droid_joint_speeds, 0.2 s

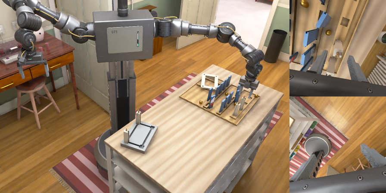R joints -1 127 3 122 -69 31 130, 344 -506 396, 0 0 -100, 0 -100 0, 110. L joints 100 73 -128 56 -67 18 28, 388 750 140, 0 0 -100, 74 68 0, 51. Torso joints 858. Base. Camera 1571 -209 1141, -77 18 -61, 21 98 3

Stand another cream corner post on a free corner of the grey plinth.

[0.01, 0.00, 0.00, 0.00, 0.00, 0.00, 0.00, 0.00, -0.51, -0.09, 0.08, -0.08, 0.43, 0.12, 0.21, 0.54, 0.000, 0.000, 0.000, 0.00]
